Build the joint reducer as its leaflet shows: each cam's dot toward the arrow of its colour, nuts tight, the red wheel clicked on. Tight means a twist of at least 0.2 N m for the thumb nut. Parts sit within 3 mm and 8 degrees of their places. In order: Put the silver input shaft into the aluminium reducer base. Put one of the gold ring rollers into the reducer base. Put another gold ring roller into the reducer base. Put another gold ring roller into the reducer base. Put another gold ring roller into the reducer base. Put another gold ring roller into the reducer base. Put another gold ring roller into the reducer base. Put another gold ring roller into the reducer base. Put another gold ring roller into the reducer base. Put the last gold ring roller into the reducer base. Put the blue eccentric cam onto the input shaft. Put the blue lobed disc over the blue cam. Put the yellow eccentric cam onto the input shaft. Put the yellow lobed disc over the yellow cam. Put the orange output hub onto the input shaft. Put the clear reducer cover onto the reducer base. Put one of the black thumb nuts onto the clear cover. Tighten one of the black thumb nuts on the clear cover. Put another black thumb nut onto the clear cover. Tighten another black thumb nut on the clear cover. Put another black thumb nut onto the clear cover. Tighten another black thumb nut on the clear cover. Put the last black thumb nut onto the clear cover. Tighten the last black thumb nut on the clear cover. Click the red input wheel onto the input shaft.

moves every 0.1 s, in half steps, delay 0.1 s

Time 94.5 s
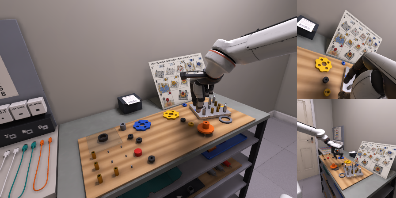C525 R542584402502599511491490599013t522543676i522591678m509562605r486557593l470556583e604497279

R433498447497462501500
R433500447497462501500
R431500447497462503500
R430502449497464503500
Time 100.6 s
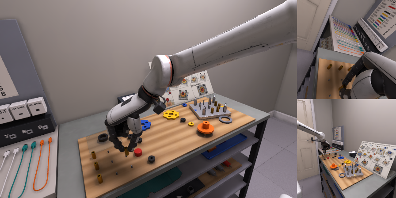C525 R475589356496600501401496514000t522552676i523581678m509562597r487557586l471557577e591496296

R575482574501518498500m500500496r499501496l500501497
R577482574501518498500m500500496r500501496l500501497
R577484576501516496500m500500496
R577484576501516496500
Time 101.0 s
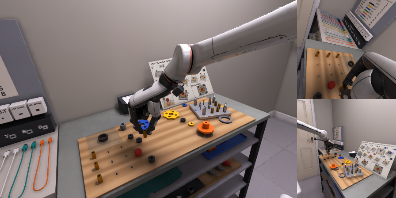C525 R492585372495600501404495527000t522552676i523581678m509562592r486558581l470558573e595496293

R575486576501516498500m500501497r499502499l500501499
R577486574501516498500
R577488574501516496500
R579488577501516496500m500501500r500502499
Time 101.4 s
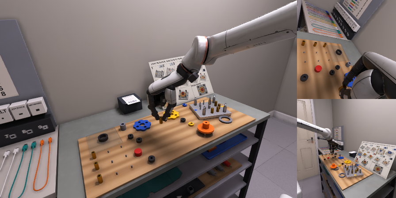C525 R508582388496600501408496539000t522552676i523581678m509563589r485560580l469559572e595496293

R577490576501516498500
R578490579501518498500
R577490576501516496500
R577492574501516496500
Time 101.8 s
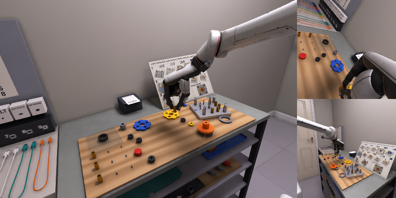C525 R525580405496600501414496550000t522552676i523581678m509564589r486561579l469560572e594496298

R575494574501516498500
R577496576501516498500
R577496576503516499500
R577498574503518499500
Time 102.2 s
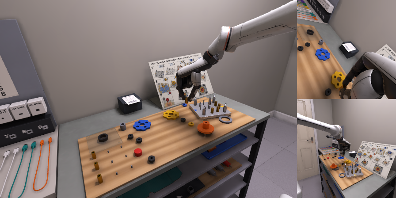C525 R541579421497600501420497560000t522552676i523581678m509564589r486561579l469560572e594497307

R575502574501518498500
R575508576501518498500
R575516574503518499500
R569524568503516499500
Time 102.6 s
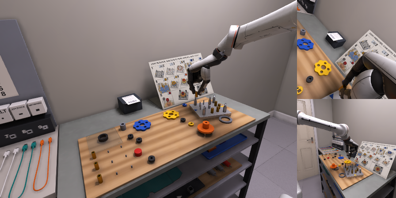C525 R558580438497600501429497570000t522552676i523581678m509564589r486561579l469560572e595500318

R555534553503514499500
R541542538503510497500
R523544522
R508532509503502499500
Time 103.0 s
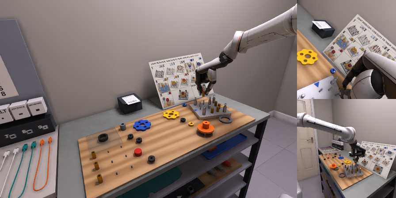C525 R569588448498600501435498576000t522552676i523581678m509564589r486561579l469560572e596502325

R502514501
hold
hold
hold
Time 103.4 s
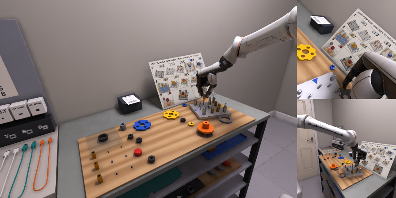C525 R570591449498600502435497576000t522552676i523581678m509564589r486561579l469560572e597503326

hold
hold
R497498497
hold
hold
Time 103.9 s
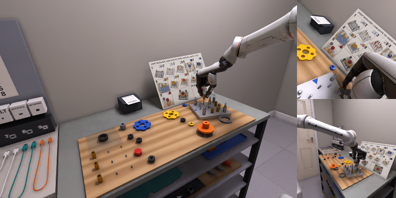C525 R569591449498600502435497576000t522552676i523581678m509564589r486561579l469560572e596502325

hold
R501500496501500503500
R503504497503500505500
R503508497505500506500
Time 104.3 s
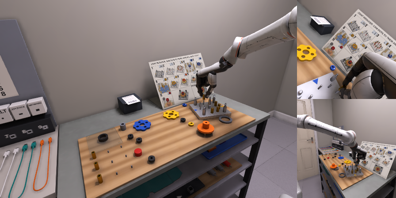C525 R569592449496600503435495576000t522552676i523581678m509564589r486561579l469560572e597502325

R503510497
R501510496
R501510498
R501510498
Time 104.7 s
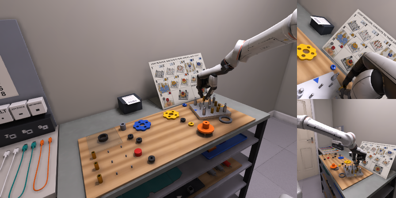C525 R569594449495600504435493576000t522552676i523581678m509564589r486561579l469560572e597502325

R501510498
R501510498
R501510498
R501510498
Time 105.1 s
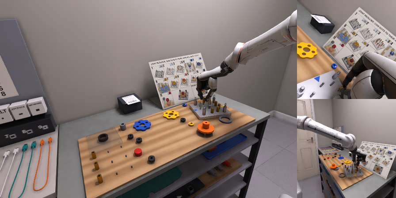C525 R570597449495600504435494576000t522552676i523581678m509564589r486561579l469560572e597503326

R501510498
R501508498
R501508498
R501508498
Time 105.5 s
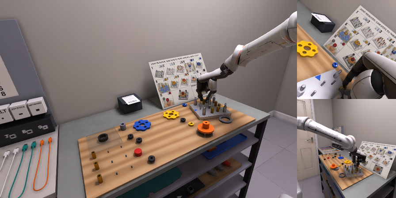C525 R570599449495600504435493576000t522552676i523581678m509564589r486561579l469560572e597503326

hold
hold
Ri502490497
Rt500505499i501495499
R501496498t500499500i499500500
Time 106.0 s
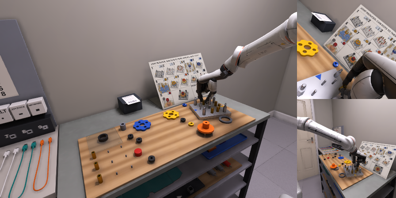C525 R570600449495600504435493576000t522552676i523581678m509564589r486561579l469560572e597503327

Ri499501500
R501492498t500498500i500501500
R501476498t500498500i500502500
R499456497t500497500i500503500
